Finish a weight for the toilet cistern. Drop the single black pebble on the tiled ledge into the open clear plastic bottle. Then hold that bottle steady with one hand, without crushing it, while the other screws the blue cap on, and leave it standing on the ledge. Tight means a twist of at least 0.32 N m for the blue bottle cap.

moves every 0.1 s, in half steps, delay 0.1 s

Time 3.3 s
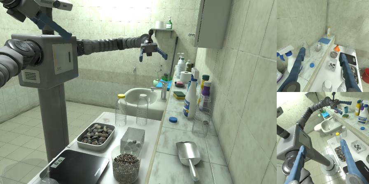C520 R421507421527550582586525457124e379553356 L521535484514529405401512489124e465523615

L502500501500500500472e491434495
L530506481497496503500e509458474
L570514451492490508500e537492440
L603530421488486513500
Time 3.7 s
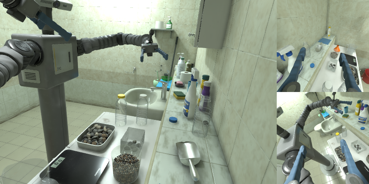C520 R421507421527550582586525457124e379553356 L524535483515529405401511488113e465516614

L617544402486484515500
L613562392486480513500
L605580390487472511500
L593598389492460508500
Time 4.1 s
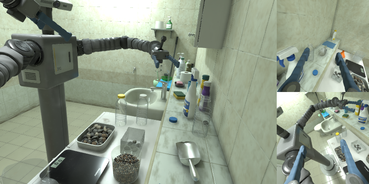C520 R421507421527550582586525457124e379553356 L544544466522523405403502477096e477525593

L584608391495450503500
L575616394499444502500
L570620397500442500500
L565618402500444500500e512520344
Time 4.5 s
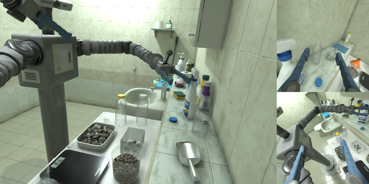C520 R421507421527550582586525457124e379553356 L555559450543522413410499455096e481529578

L557614406502448499500e502536337
L547598420502456499500e492542350
L535578435502466501500e487540376
L522552458500476500500e487528413
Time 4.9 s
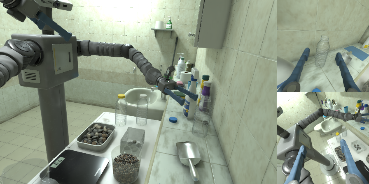C520 R421507421527550582586525457124e379553356 L565578435566522428426500432096e482536549

L511528476
hold
L501504496
hold
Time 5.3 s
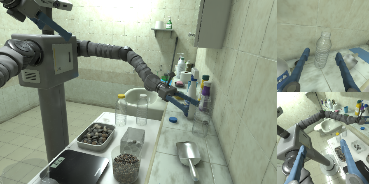C520 R421507421527550582586525457124e379553356 L566581432570522432431500428096e480538543

hold
L502502499
L516506486
L531510471
L545512457
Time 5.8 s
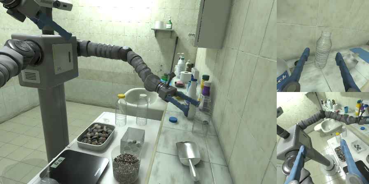C520 R421507421527550582586525457124e379553356 L567582431570522432431500428096e480538542

L551514452
L546510455
L537510465
L522510479
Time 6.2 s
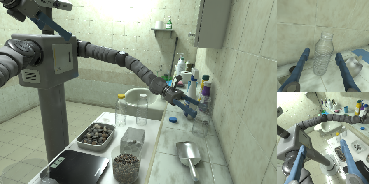C520 R421507421527550582586525457124e379553356 L575583424570522432430500428096e475546528

hold
hold
L502504501500500500462
hold
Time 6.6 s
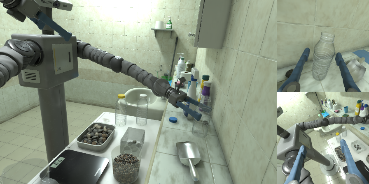C520 R421507421527550582586525457124e379553356 L578584422570522432431500428096e469552518

L500502500
hold
hold
hold
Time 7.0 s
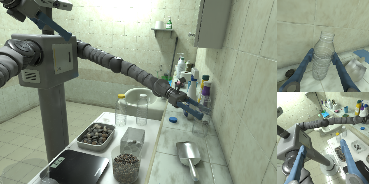C520 R421507421527550582586525457124e379553356 L578585422570522432430500428063e468552517

hold
hold
R520508502500504500500 L496476501500500500496
R544518506498506499500 L492462508
R572528510499512498500 L477462529
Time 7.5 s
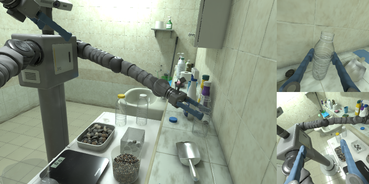C520 R422507421527550582586525456124e379553356 L577584421570522432430500428061e469551518

R590536511497514497500 L461478549502502501500
R611544512497518495500e528518510 L444488566501506502500
R631552514495520495500e538522513 L430494574501508502500
R645558515495522495500e547524517 L422496578499510502500
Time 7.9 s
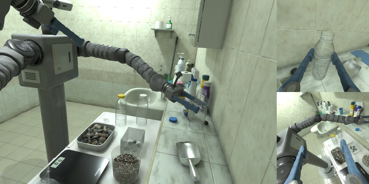C520 R435512423533551580583524450124e381555357 L572579427570522432430500428061e478538534

R655560518495524495500e553524519 L417496581500510500500e522474639
R657562519495524495500e558524522 L421496584500510500500
R659562517495526495500e561526527 L432494589500510500500
R657562517495526495500e564526530 L450494596498512499500
